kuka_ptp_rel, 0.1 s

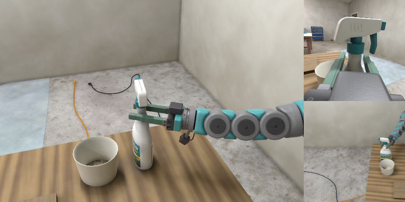R joints 3 -2 5 28 17 -6 -26, 666 -83 1015, 99 -13 5, -13 -99 -2, 44. Torso joints 202. Camera 570 597 1483, 6 -84 -53, -100 -7 0

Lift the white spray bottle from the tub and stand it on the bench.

PTP_REL {A1 0.25, A2 -0.63, A3 -0.08, A4 0.52, A5 0.09, A6 -0.06, A7 0.13}
GRIP(79.6)
